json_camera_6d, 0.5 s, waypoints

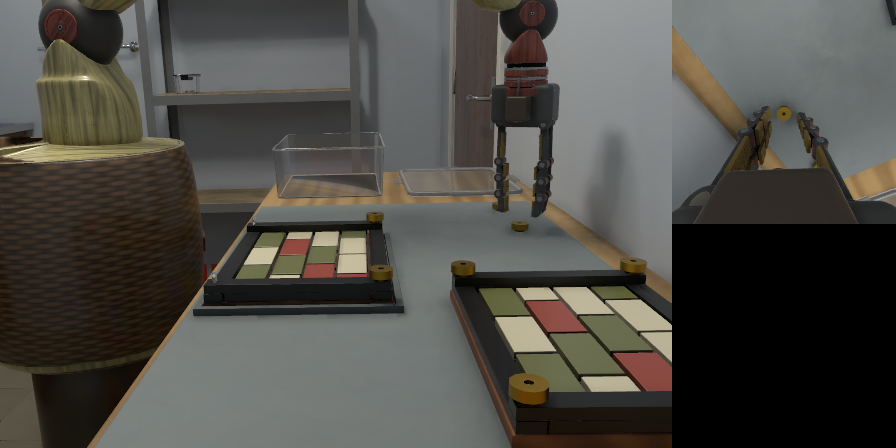R 293 -38 974, 3 97 24, -85 -10 52, 42. Camera 268, -3 -97 -24
{"arm": {"position": [0.293, -0.038, 0.974], "rotation": [-0.524, 0.224, -0.822, -0.851, -0.098, 0.516], "gripper": 0.042}}

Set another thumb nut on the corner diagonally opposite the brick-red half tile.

{"arm": {"position": [0.293, -0.030, 0.976], "rotation": [-0.293, 0.239, -0.926, -0.955, -0.035, 0.294], "gripper": 0.042}}
